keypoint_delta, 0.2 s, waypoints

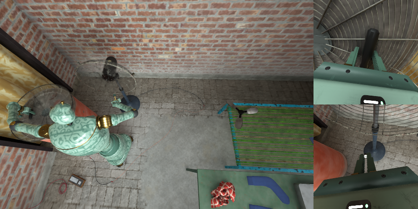R -576 1549 762, -28 74 61, 91 -1 42, 9. L -1446 1378 522, 0 100 0, -99 0 -17, 40. Base. Camera 2359, -4 91 40, 100 4 0

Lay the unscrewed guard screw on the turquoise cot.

R500500500508500504492500496 L500500500 B500500500
